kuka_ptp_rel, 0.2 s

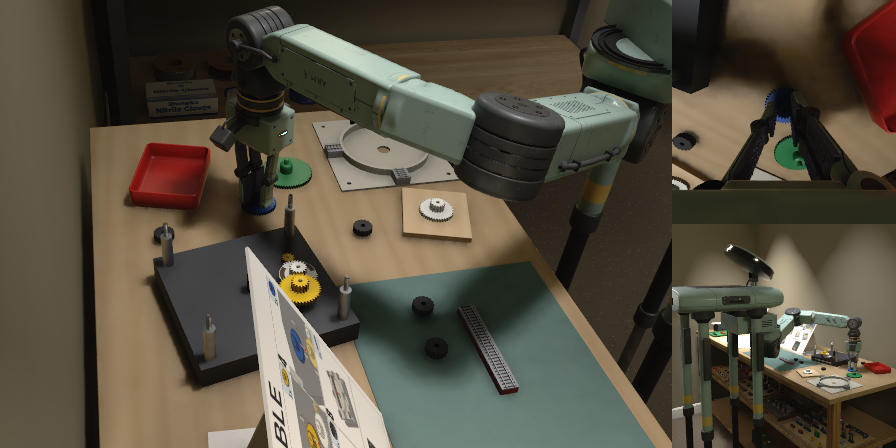R joints -40 107 90 102 74 87 -97, 717 -101 25, 0 0 -100, 59 -80 0, 17. Torso joints 580. Base. Camera 883 787 703, -24 -74 -63, -97 25 7

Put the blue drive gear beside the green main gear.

GRIP(29.8)
